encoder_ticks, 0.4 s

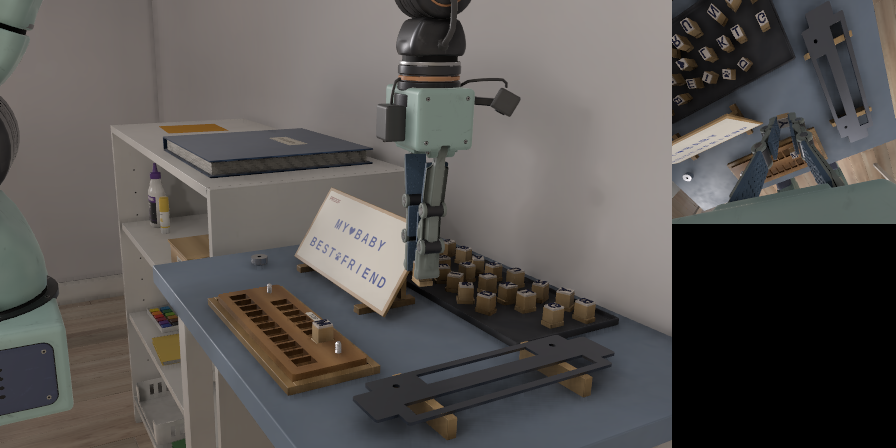R joints 7 19 -5 109 2 52 -2, 468 -88 103, 0 0 -100, -19 -98 0, 17. Torso joints 270. Base. Camera 59 -674 333, 44 86 -26, 89 -46 0
2131,2268,1994,3289,2070,2637,2026,17,270,0,0,2048

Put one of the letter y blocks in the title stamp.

2051,2187,1928,3404,2082,2608,2434,9,270,0,0,2048
